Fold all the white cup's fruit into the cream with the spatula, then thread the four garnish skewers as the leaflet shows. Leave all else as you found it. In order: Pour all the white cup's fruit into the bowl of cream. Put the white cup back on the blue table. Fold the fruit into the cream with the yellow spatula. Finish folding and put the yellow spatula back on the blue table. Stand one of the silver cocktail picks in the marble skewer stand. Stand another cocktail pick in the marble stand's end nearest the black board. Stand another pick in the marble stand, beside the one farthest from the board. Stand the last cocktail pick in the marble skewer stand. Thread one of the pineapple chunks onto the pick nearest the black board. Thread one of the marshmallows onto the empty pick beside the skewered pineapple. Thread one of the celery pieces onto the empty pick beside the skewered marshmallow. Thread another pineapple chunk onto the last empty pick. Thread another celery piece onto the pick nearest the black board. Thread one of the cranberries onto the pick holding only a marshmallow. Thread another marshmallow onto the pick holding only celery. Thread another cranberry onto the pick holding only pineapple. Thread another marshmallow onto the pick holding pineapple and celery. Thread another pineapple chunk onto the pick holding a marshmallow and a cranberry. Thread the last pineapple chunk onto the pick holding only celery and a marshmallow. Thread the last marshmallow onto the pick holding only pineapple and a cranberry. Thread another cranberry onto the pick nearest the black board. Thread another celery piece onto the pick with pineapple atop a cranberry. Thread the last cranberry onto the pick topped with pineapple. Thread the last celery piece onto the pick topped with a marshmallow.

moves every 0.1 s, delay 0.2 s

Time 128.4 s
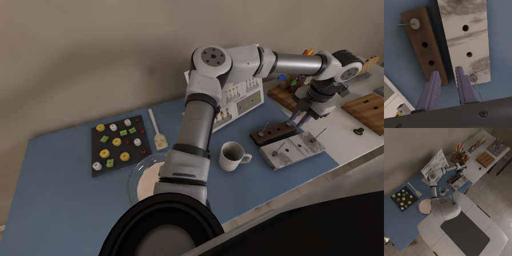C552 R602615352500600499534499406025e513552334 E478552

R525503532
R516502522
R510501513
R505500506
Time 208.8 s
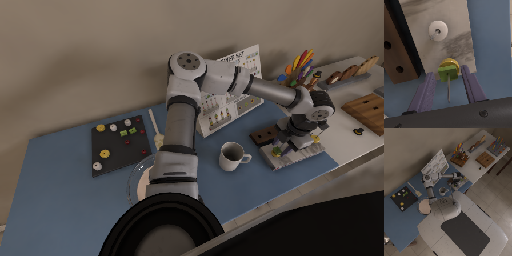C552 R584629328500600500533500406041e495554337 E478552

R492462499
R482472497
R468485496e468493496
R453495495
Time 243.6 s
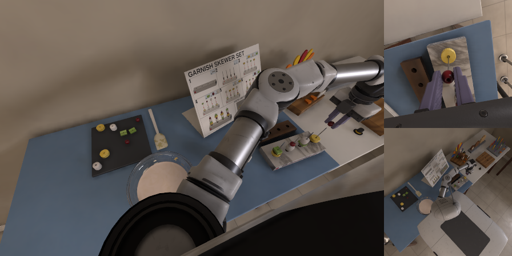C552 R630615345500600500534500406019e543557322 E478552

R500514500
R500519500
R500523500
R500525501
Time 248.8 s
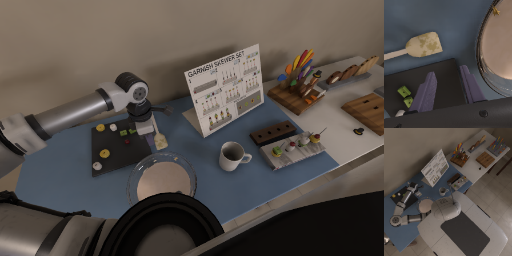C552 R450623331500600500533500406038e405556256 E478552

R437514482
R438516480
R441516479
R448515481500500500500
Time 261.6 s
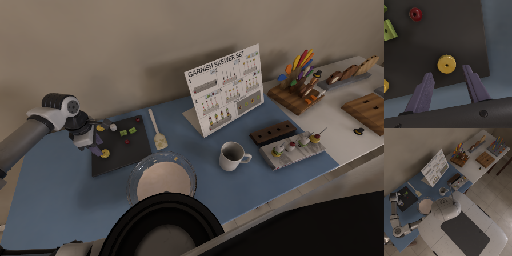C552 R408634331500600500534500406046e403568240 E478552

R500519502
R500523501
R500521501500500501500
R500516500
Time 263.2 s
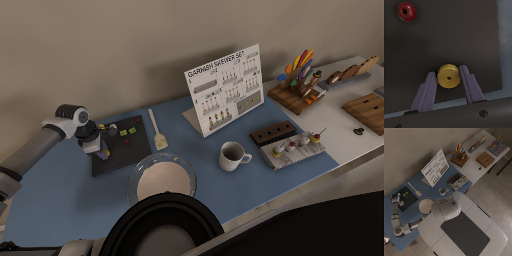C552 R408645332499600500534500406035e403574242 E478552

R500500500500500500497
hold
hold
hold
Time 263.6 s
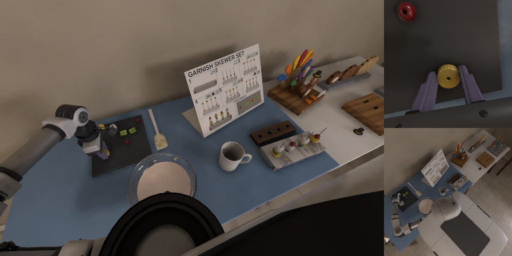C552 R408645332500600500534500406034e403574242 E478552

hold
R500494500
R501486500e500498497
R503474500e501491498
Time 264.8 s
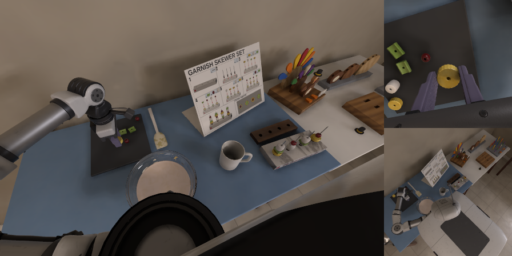C552 R440622334499600500534500406034e404560250 E478552

R564484505
R564486504
R564488502
R564488500
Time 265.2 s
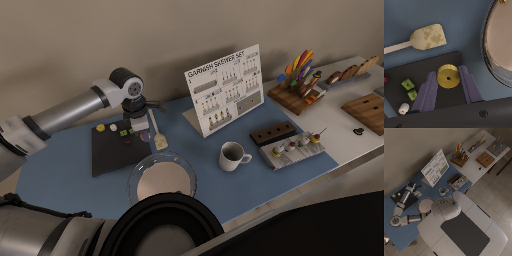C552 R463618336499600500534500406034e406557266 E478552

R565489498501500499500
R565491495
R565493494
R565495492
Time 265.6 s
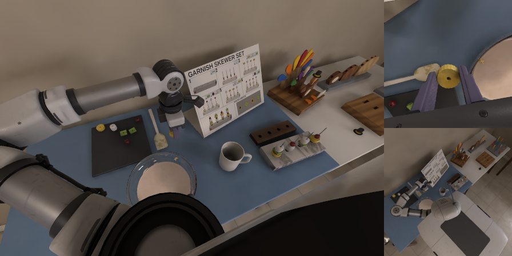C552 R491613335499600501534501406034e414551287 E478552

R564496490
R564497488
R564498487
R564499486e552499543
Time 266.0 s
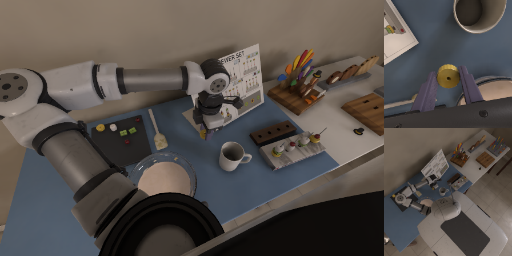C552 R518611331499600500534501406034e431545308 E478552

R564500486e555511543
R565501490e559509538
R565501494e564502530
R565500498e565500523
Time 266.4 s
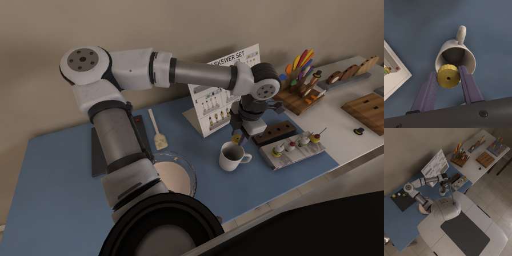C552 R549611325500600500534500406034e455546326 E478552

R565500503
R565500508
R563501512
R555501515
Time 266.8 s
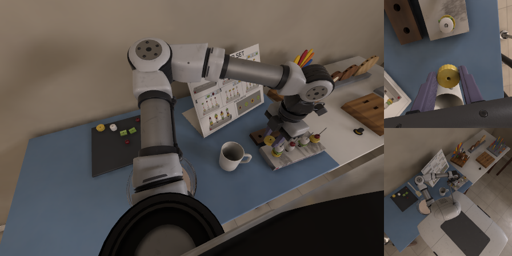C552 R577612327499600500534500406034e484547334 E478552

R545501515
R531500513
R518500509501500499500
R507500505
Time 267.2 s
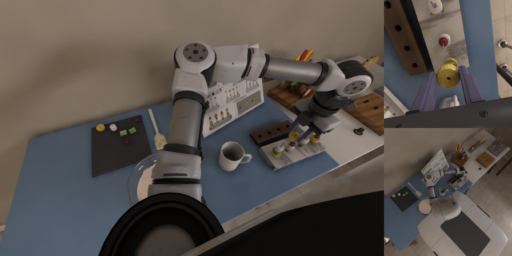C552 R594612332499600500534500406034e503549335 E478552

R502500502
hold
hold
R505501502
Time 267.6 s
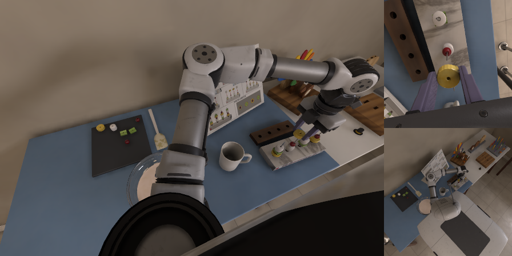C552 R595612333500600500534500406034e505549335 E478552

R509501503
R510503503
R507505502
R504506501
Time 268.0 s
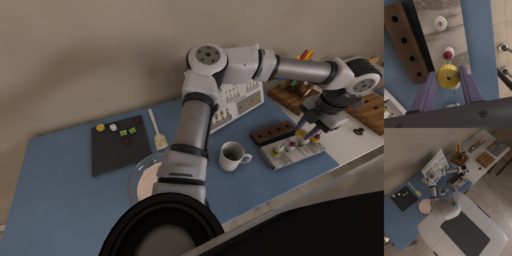C552 R598613334500600500534500406034e507550334 E478552

R501507501
R500508500
R500510500
R500514500
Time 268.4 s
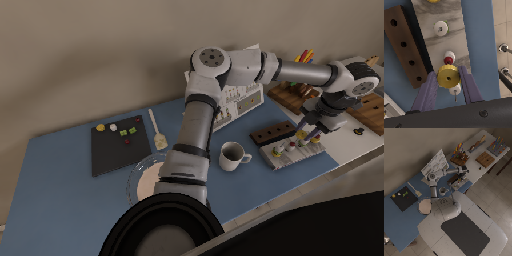C552 R599616334500600500534500406034e509552335 E478552

R500517500
R500518500
R500517500
R500513500
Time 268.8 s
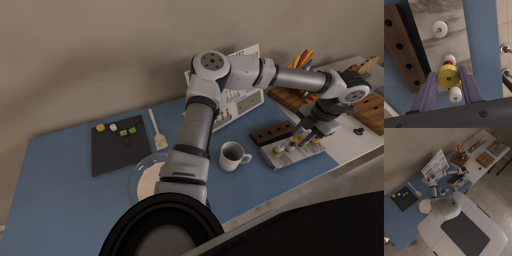C552 R599623334500600500534500406034e509555335 E478552

R500508500
hold
R500501500
hold
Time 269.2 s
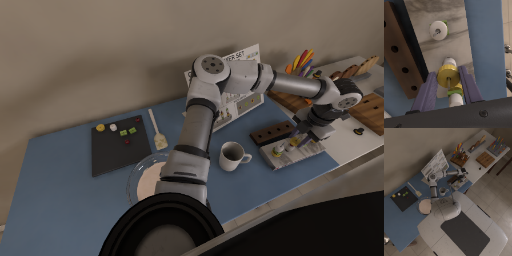C552 R599626334500600500534500406034e509557336 E478552

hold
R500500500500500500513
hold
hold
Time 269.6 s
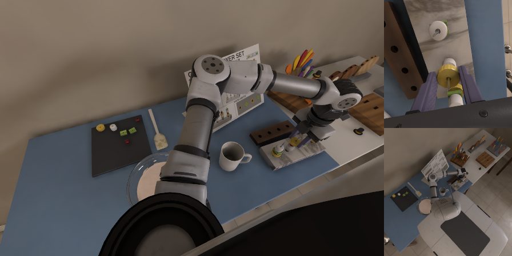C552 R599626334500600500534500406034e509557336 E478552

hold
hold
hold
R500496500
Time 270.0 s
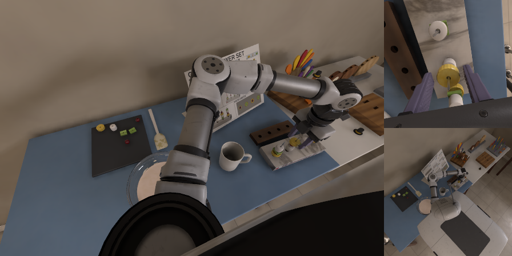C552 R599626334500600500534500406047e509557336 E478552

R500489500
R498480500
R496471500
R487471499
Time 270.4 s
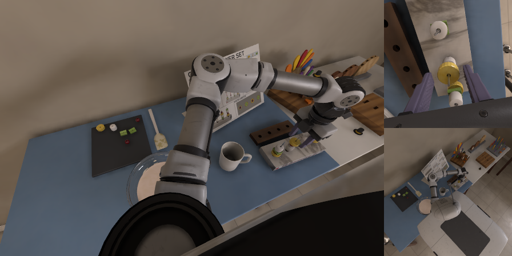C552 R599622334500600500534500406047e508555335 E478552

R472480498
R456491497
R443497495499500500500
R435500495
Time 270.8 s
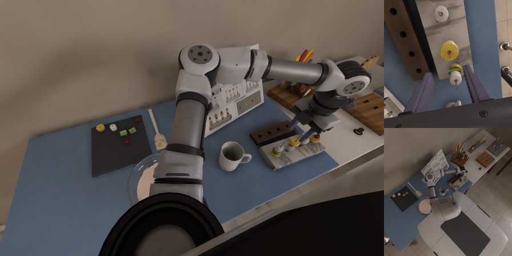C552 R588613333500600501534500406047e497549335 E478552

R432500496
R432502497
R432503500
R431504503e433506476
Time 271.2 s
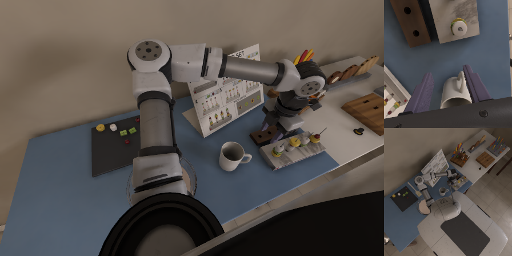C552 R560613331501600500534500406047e469547331 E478552

R431505506e435510471
R432507508
R433508511
R433508513
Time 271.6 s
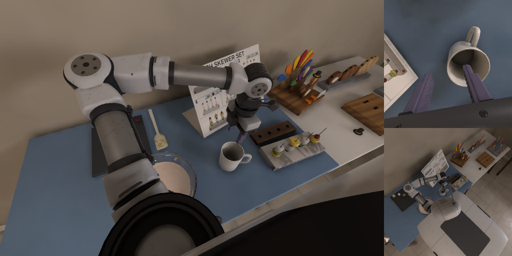C552 R531615333501600500534500406047e441550319 E478552

R434509515
R434509515
R434509516
R434509515
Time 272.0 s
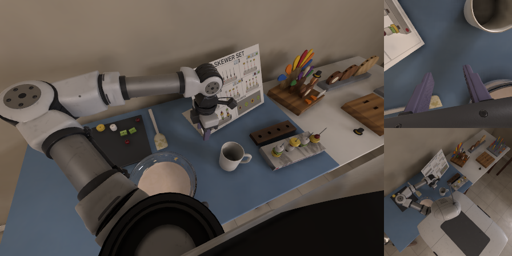C552 R499619340501600500534500406047e421555300 E478552

R434509515
R435509515499500501500
R435509515
R434509515
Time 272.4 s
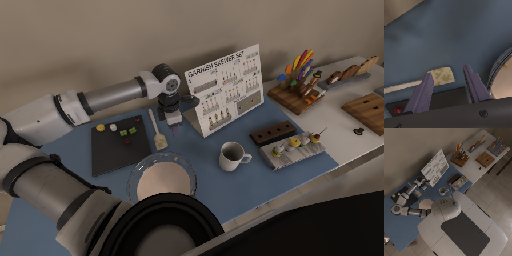C552 R475623346501600500534499406047e410559282 E478552

R434509515
R435509515
R435509516
R434508516e496512490
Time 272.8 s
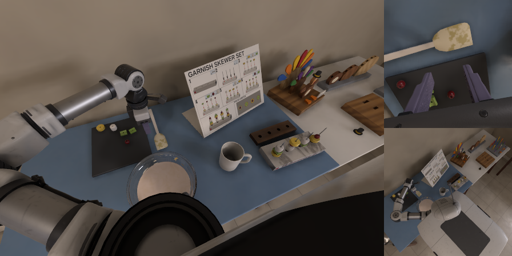C552 R447626352501600499534499406047e406562272 E478552

R435508515e498511497
R435509515
R435509516
R439508516
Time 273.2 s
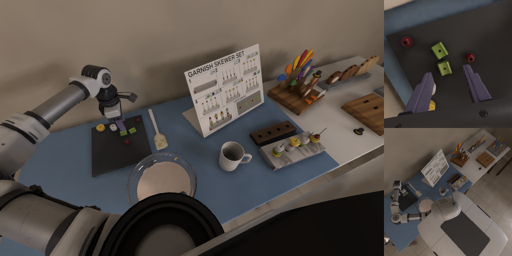C552 R415631359500600499534499406047e405567269 E478552

R446507514
R459505511
R473503508
R487502505
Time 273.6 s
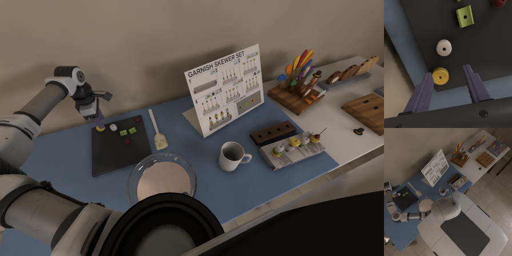C552 R395633364501600499534499406047e406570274 E478552

R495501503
hold
hold
hold
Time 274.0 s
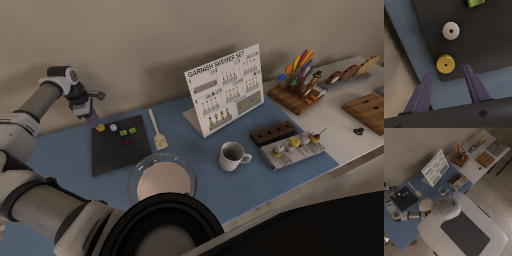C552 R392634365500600500534500406047e407570276 E478552

R500506501
R500512503
R500520503
R500523502
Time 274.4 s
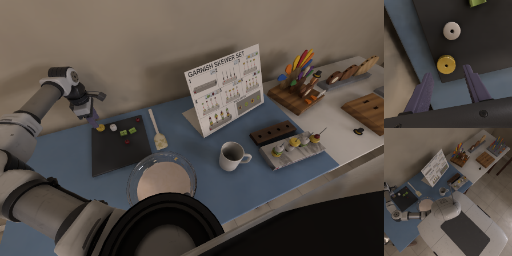C552 R392637366500600500534500406047e407571277 E478552

R501522501
R501516500
R500509500
hold
